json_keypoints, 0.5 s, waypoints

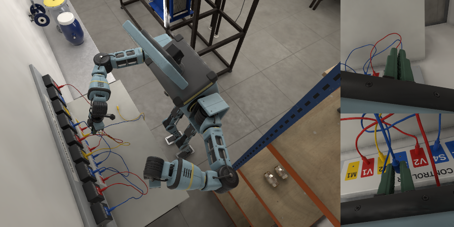R 600 -63 1022, 46 -1 -89, 0 100 -1, 12. L 428 381 1140, 6 -3 -100, 42 91 0, 3. Base. Camera 452 580 2128, -24 -41 -88, -86 51 -1
{"right": {"points": [544.6, -62.3, 1128.2, 600.3, -78.9, 1022.0, 600.3, -47.4, 1021.8]}, "left": {"points": [420.4, 384.9, 1260.1, 432.4, 391.6, 1140.3, 422.7, 370.6, 1140.4]}, "base": [0.0, 0.0, 0.000]}

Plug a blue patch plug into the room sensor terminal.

{"right": {"points": [556.8, -63.0, 1033.2, 611.7, -73.4, 926.5, 611.5, -53.4, 926.4]}, "left": {"points": [420.3, 385.3, 1259.5, 432.9, 393.5, 1139.8, 421.9, 369.4, 1139.9]}, "base": [0.1, 0.0, 0.000]}
